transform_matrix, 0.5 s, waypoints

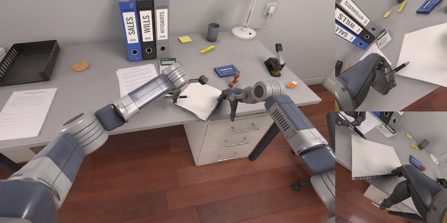R 648 -205 28, 0 7 -100, 94 35 3, 96, tips 15 -12 123, 21 106 124, 4 106 126, -13 107 122, -28 104 102. L 661 25 55, 0 1 -100, -99 -16 0, 1, tips 17 -35 106, 18 -57 108, 6 -44 63, -10 -42 57, -22 -41 52. Camera 110 6 607, 65 6 -76, 8 -100 0
right matrix: -0.347 0.938 0.003 0.648 0.936 0.345 0.072 -0.205 0.066 0.028 -0.997 0.028; gripper: 0.096; thumb: 0.015 -0.012 0.123; index: 0.021 0.106 0.124; middle: 0.004 0.106 0.126; ring: -0.013 0.107 0.122; little: -0.028 0.104 0.102
left matrix: 0.160 -0.987 -0.001 0.661 -0.987 -0.160 0.006 0.025 -0.006 0.000 -1.000 0.055; gripper: 0.001; thumb: 0.017 -0.035 0.106; index: 0.018 -0.057 0.108; middle: 0.006 -0.044 0.063; ring: -0.010 -0.042 0.057; little: -0.022 -0.041 0.052

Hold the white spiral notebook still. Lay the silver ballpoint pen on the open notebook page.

right matrix: -0.346 0.938 -0.025 0.646 0.936 0.347 0.066 -0.206 0.071 0.000 -0.997 0.021; middle: 0.004 0.105 0.126
left matrix: 0.082 -0.997 0.003 0.688 -0.997 -0.082 0.003 -0.070 -0.003 -0.003 -1.000 0.031; gripper: 0.000; thumb: 0.018 -0.039 0.105; index: 0.020 -0.053 0.106; ring: -0.011 -0.042 0.057; little: -0.021 -0.041 0.052
